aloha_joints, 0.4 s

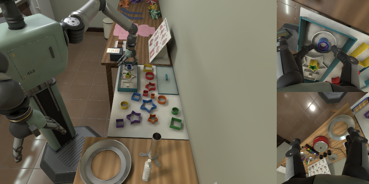R joints 145 38 -126 122 -70 36 76, 440 -204 355, 0 0 -100, 0 100 0, 126, tips 0 -75 145, 23 74 147, 0 74 147, -23 74 147. L joints 71 120 -108 98 -58 7 -60, 102 671 53, -5 -6 -100, 60 79 -8, 46, tips 0 33 145, 23 -96 135, 0 -31 147, -23 -98 133. Torso joints 770. Base. Camera 860 -241 896, -41 58 -70, 79 61 5
[1.235, 2.096, -1.889, 1.708, -1.014, 0.121, -1.047, 0.37, 0.000, 0.033, 0.145, 0.023, -0.096, 0.135, 0.000, -0.031, 0.147, -0.023, -0.098, 0.133, 2.531, 0.669, -2.203, 2.122, -1.224, 0.626, 1.326, 1.00, 0.000, -0.075, 0.145, 0.023, 0.074, 0.147, 0.000, 0.074, 0.147, -0.023, 0.074, 0.147, 0.770, 0.000, 0.000, 0.000]

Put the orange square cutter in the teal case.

[1.240, 2.052, -1.778, 1.754, -1.136, 0.103, -0.769, 0.39, 0.000, 0.033, 0.145, 0.023, -0.102, 0.130, 0.000, -0.033, 0.147, -0.023, -0.104, 0.128, 2.528, 0.665, -2.203, 2.118, -1.223, 0.625, 1.325, 1.00, 0.000, -0.075, 0.145, 0.023, 0.074, 0.147, 0.000, 0.074, 0.147, -0.023, 0.074, 0.147, 0.771, 0.000, 0.000, 0.000]
